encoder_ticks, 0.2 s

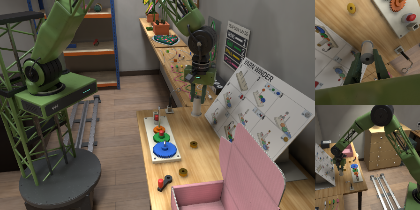R joints -9 35 104 0 41 88, 823 118 121, 0 0 -100, -98 -18 0, 29. Torso joints 586. Base. Camera 1128 -697 580, -45 75 -48, 86 51 0
1948,2450,3232,2050,2510,3054,29,586,0,0,2048

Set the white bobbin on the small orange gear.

1970,2411,3259,2050,2525,3033,19,585,0,0,2048
